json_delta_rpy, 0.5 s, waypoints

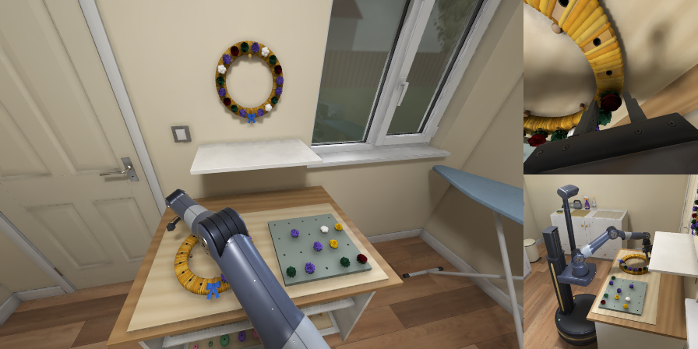R 661 315 64, 27 -20 -94, 58 81 0, 46. Base. Head -10 30. Camera 31 139 691, 85 -15 -50, -17 -98 0

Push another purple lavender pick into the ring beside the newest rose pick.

{"arm": {"position": {"x": -1.9, "y": -11.2, "z": 42.6}, "rotation": {"roll": 0.0, "pitch": 0.1, "yaw": 0.5}}, "base": {"forward": 0.0, "left": 0.1, "turn_left": 0.0}}
